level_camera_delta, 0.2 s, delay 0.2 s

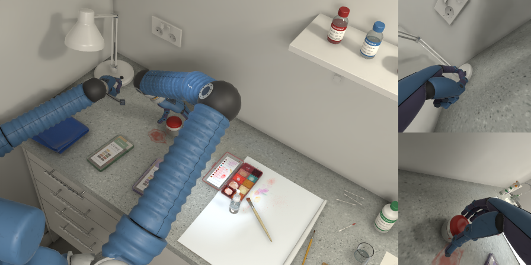R 2 1357 1249, 1 100 1, 100 0 -5, 84, tips 15 -8 142, 23 91 142, 6 91 142, -11 92 138. L -241 1355 1354, 3 97 24, -14 24 -96, 0, tips 35 -90 107, 29 -118 142, 5 -31 68, -9 -29 61. Camera 1410, 6 75 66, 100 -8 0

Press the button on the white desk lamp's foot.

R500486499500500500502t500499500i500501500m500500500r500500500 L500501517500498500500t500500501i500499500m500500500r500500500
